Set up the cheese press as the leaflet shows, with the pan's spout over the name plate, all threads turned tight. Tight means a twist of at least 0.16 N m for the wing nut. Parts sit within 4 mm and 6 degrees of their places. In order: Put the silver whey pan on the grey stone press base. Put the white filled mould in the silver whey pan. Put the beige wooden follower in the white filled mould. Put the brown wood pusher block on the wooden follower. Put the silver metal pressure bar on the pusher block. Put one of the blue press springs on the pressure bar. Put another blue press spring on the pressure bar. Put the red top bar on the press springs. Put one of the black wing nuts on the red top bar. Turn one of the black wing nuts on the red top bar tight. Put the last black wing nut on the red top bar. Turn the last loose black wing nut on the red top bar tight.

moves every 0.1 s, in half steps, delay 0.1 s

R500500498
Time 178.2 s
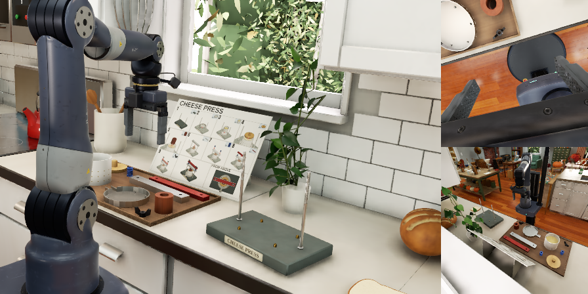C514 R454575555500600500579500438110e427502477

R500494498
R500480498e500482500
R502464500e500464500
R502452500e500456500
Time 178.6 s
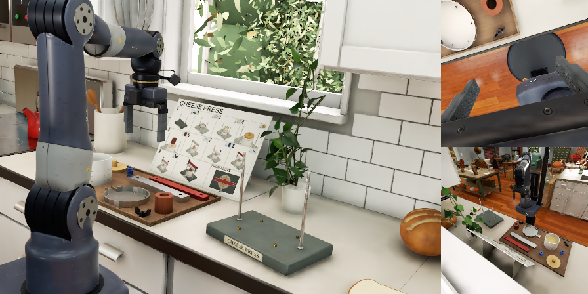C514 R454569555500600500579500438110e427498476

R500450498e500458500
R500454498e500460498
R502460500e500460500
R502468500e500460502
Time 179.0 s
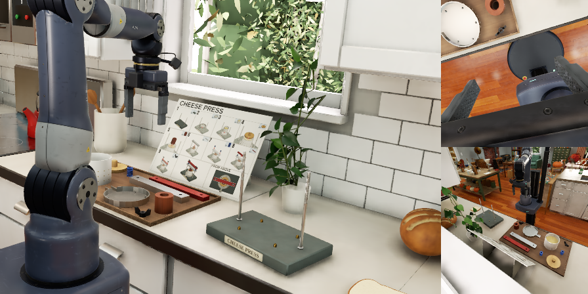C514 R454560555500600500579500438110e427489476

R500480498e500468502
hold
hold
hold
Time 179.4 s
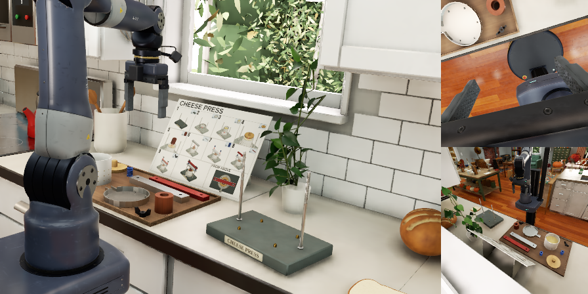C514 R454558555500600500579500438110e427485477

hold
hold
B501504500
B503514500
B507528500
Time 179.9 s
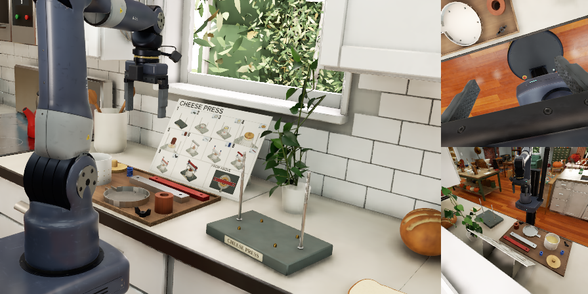C514 R452558558499600500579500438110e425485478

B510541500
B512551499
B513556499
B513557500
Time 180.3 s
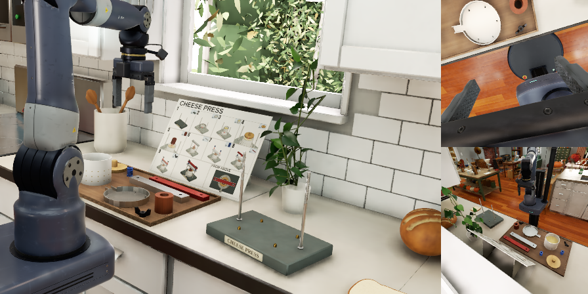C514 R437558577500600500579500438110e412485495

B513555500
B512550500
B509541500
B507530499
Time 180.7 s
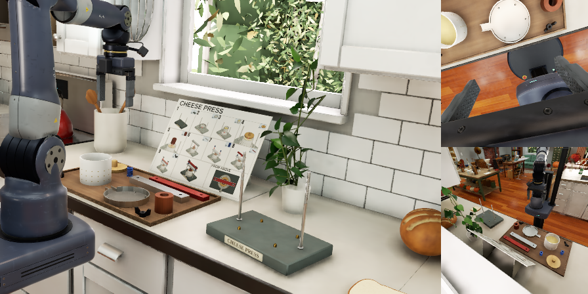C514 R423558594500600499579500438110e398485513

B504516499
hold
hold
hold
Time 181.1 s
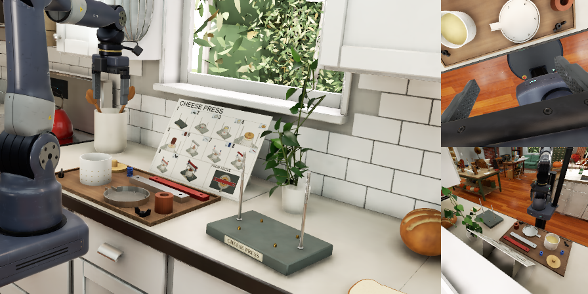C514 R423558595500600500579500438110e395485516

hold
hold
hold
hold
R504522506500506500460
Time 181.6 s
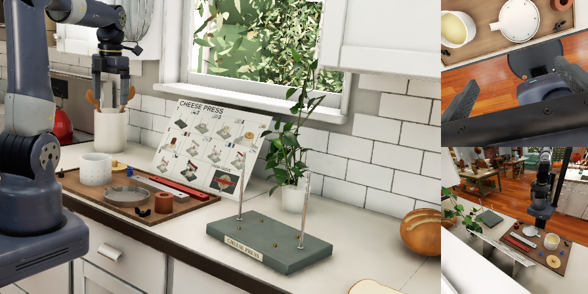C514 R422558595500600500579500438110e395485516

R508548516500514500460
R511570526500522500460
R513582530500526500460
R513586530502526500460
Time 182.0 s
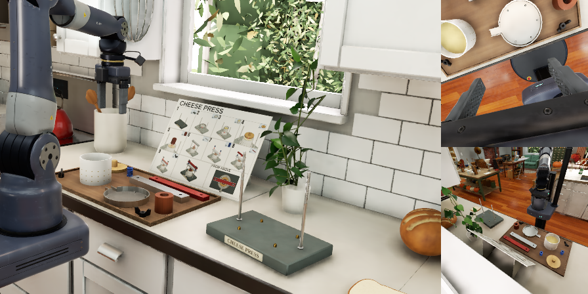C514 R424570599500600499570500429083e398486525

R513590530502528500460
R513590532502528500460
R513588532502528500463
R513588530500528498500
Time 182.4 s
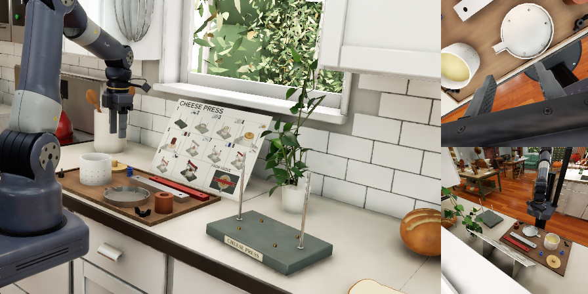C514 R427592608499600500551500414043e404489540

R513588530500528498500
R513588532502526500500
R513584530502526500500
R511572524502522500500
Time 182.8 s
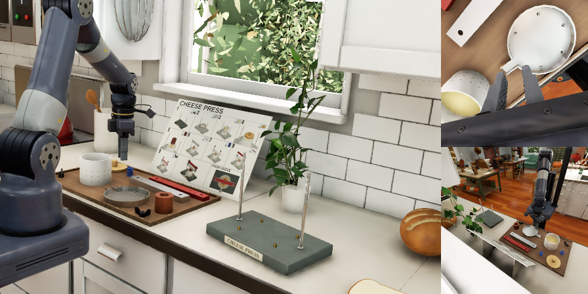C514 R430612615500600499532499405024e409496556

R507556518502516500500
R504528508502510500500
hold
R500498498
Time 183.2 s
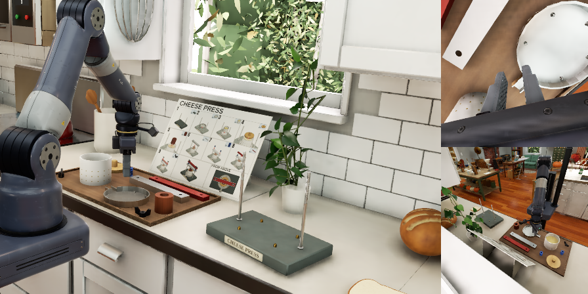C514 R431620617500600500524500403024e412500562

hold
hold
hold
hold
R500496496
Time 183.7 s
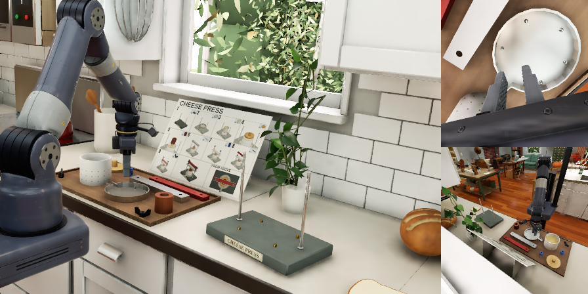C514 R431620617500600500524500403024e412500562

hold
hold
hold
R497512518500502500500
R495528536
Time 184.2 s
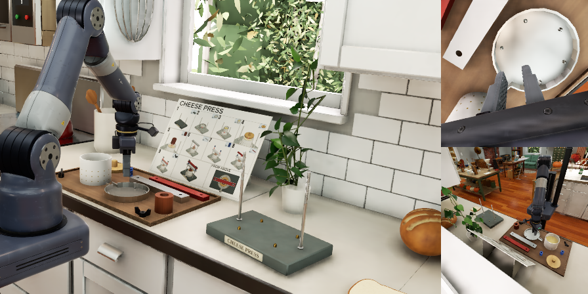C514 R431620619500600500524500403024e412501563

R493544536500502500500
R495548526
R498542514
R500530502
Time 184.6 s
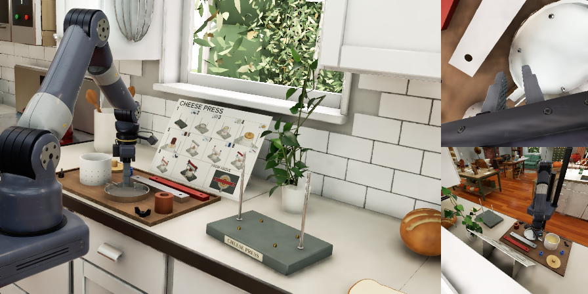C514 R430631625500600500523500403024e413508572

R500514498
R500502498
hold
hold
R500498496500500500476
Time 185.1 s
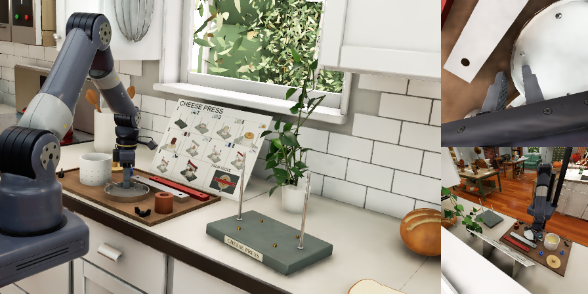C514 R430632625500600500523500403023e413509573

hold
hold
hold
hold
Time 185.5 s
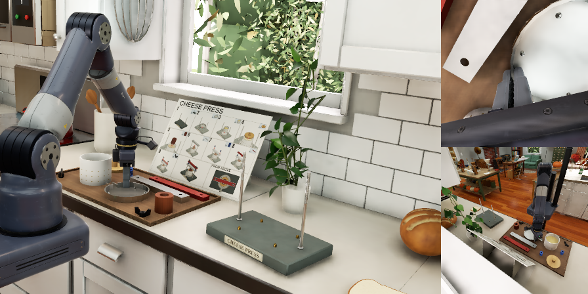C514 R430632625500600500523500403003e413509573

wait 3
R502478498
R504456496
R508432484
R517418472
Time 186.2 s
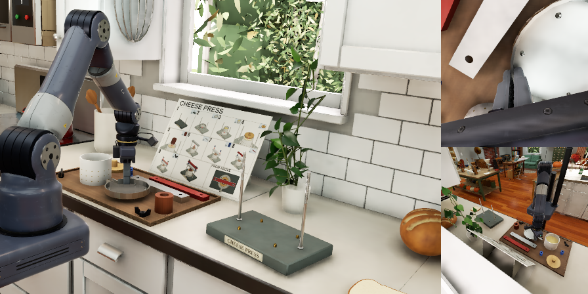C514 R430624624500600500523500403003e412504568

R533420453
R546436435
R554456424
R557474418
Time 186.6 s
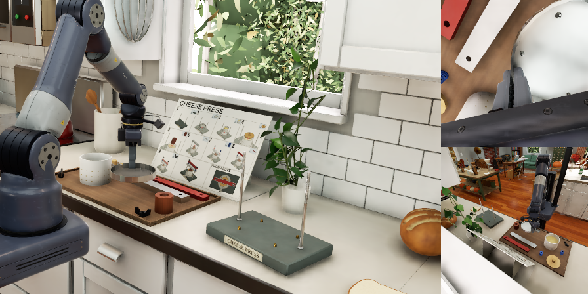C514 R440610611500600501523501403003e413496553

R561488414
R563498414498500498500
R563506414498492498500
R563508414498480498500
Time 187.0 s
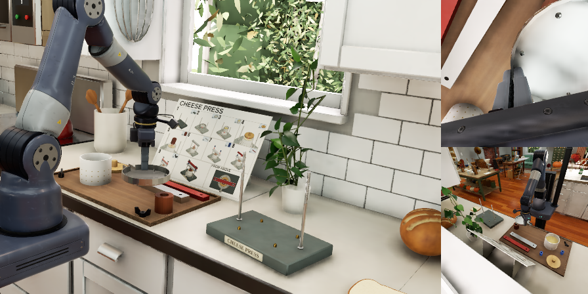C514 R453609593500600501525501403003e416492543

R561508416498468500500
R563510414498460500500
R561510416498456498500
R561510416498456498500
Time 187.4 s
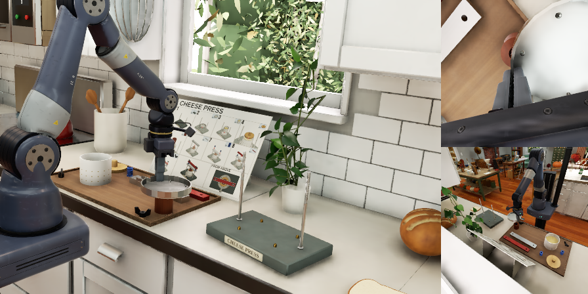C514 R465611577499600501547501412003e421492536

R563508414498454498500
R563508414498454498500
R563510414498454498500
R563510416498456500500
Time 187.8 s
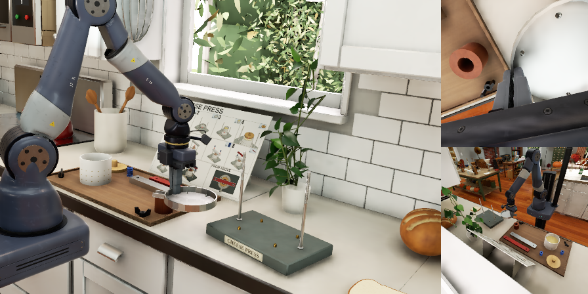C514 R479614556500600501577501437003e428493530

R565510416498456500500
R565510416498454498500
R564510420498454498500
R568508422498454498500
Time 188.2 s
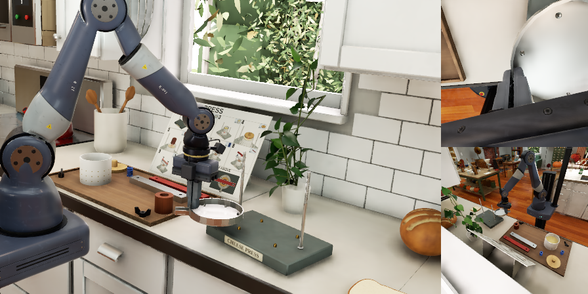C514 R492616540500600501593501462003e437496524

R576508428498456498500
R580508440498456498500
R583508479498456498500
R584508515498456498500
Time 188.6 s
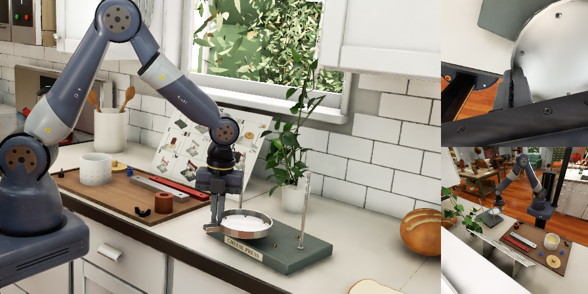C514 R511618526499600500600501500003e448503520

R565516532498462498500
R543522533500472498500
R519514521502486498500
hold
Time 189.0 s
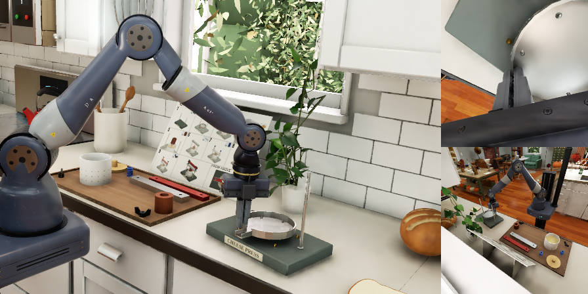C514 R521622532499600500598501521003e456510523

R498498500500500498500
hold
hold
hold
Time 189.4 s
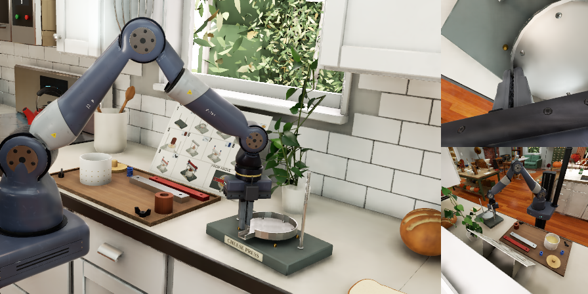C514 R521622532500600500598500522003e456510523

hold
R498498500
hold
R498498500
hold
R498498500
hold
R498500500
R498504502500498498500
R498508504
R498510502
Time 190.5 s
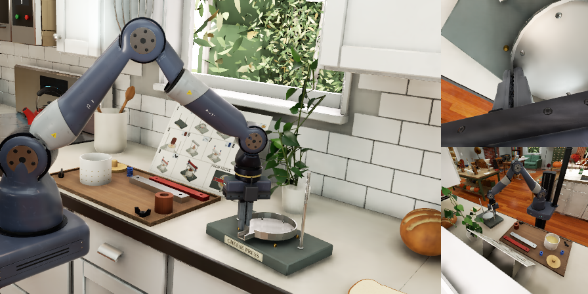C514 R521623533500600500597500523003e457510523

R500510500
R500508500
R500508500
R498508500
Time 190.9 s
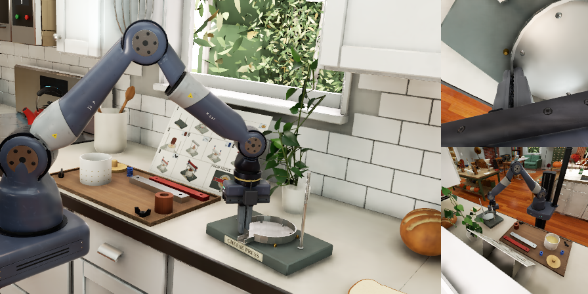C514 R521626533500600500597500523003e458511524

R498498500
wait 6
R498502498
R498506498
R498510498
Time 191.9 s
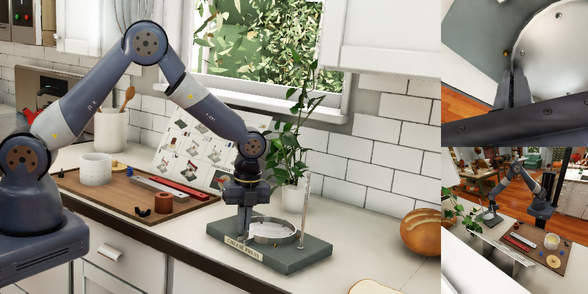C514 R521626533501600500597499523003e458511524

R500498500
hold
hold
R498498498
hold
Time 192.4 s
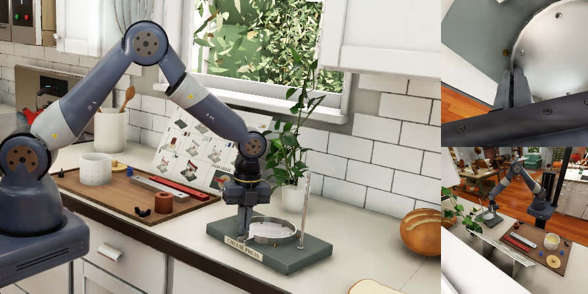C514 R521626533500600500597500523003e458511524

hold
R498500500500500500513
hold
hold
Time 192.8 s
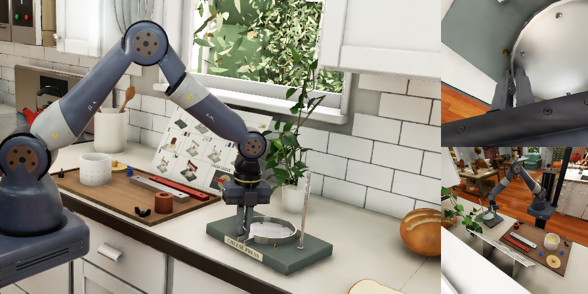C514 R521626533500600500597500523016e458511524

hold
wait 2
R498478500500500500540
R494458496500500500540
R475452475500500500540
